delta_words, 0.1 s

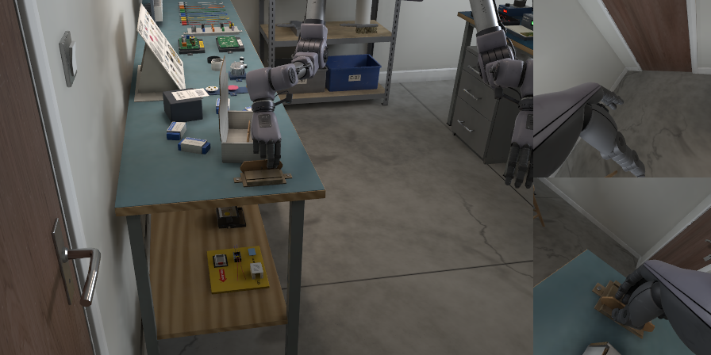R 17 729 1337, 0 100 0, 17 1 -99, 16, tips 15 31 124, 22 63 126, 5 62 125, -11 40 66, -27 37 60. L 583 625 1108, 0 100 0, 36 0 93, 96, tips 15 12 123, 26 -105 124, 5 -106 125, -16 -106 122, -40 -102 103. Base. Camera 771, 0 51 86, 100 0 0

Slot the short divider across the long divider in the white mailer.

R right 0 close 9t500505500i499494500m500495500r500500500l500500499 L right 0 B500500500
